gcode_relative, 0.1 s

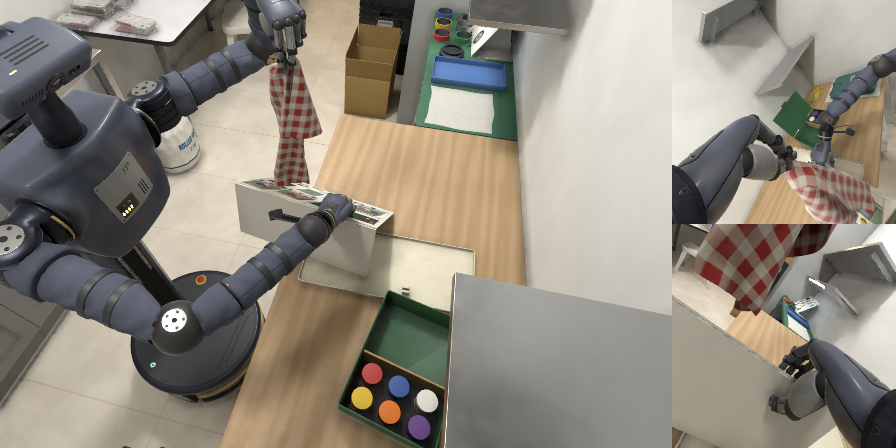R 549 182 178, 3 32 -95, 10 94 32, 39, tips 15 19 124, 21 73 125, 4 74 125, -13 72 122, -28 70 109. L 423 262 559, 19 -17 -97, -72 64 -26, 0, tips 12 -39 125, 26 -46 124, 7 -52 126, -10 -43 56, -22 -42 51. Base. Camera 735 -415 1002, -17 57 -81, 96 29 0

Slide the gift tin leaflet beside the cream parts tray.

T1 G91 G1 X0.0 Y0.0 Z0.0 A0.0 B0.0 C0.0 S24.5
T2 G91 G1 X0.0 Y0.0 Z0.0 A0.0 B0.0 C0.0 S0.5
